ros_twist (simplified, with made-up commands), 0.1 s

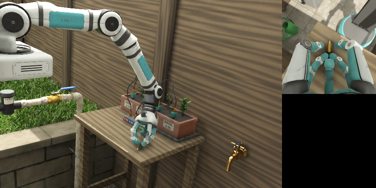R 544 -214 822, -47 -28 -84, 28 85 -44, 29, tips 0 -37 147, 35 -11 146, 6 6 144, 13 -17 93, -8 -4 144. Camera -269 -1042 1432, 65 69 -31, 75 -66 10

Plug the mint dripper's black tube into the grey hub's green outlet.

twist: {linear: {x: 0.002, y: 0.008, z: 0.053}, angular: {x: 0.00, y: 0.00, z: 0.00}}
gripper: {position: 0.014}
thumb: {thumb_x: 0.000, thumb_y: 0.000, thumb_z: 0.000}
index: {index_x: 0.000, index_y: 0.000, index_z: 0.000}
middle: {middle_x: 0.000, middle_y: 0.000, middle_z: 0.000}
ring: {ring_x: 0.000, ring_y: 0.000, ring_z: 0.000}
little: {little_x: 0.000, little_y: 0.000, little_z: 0.000}
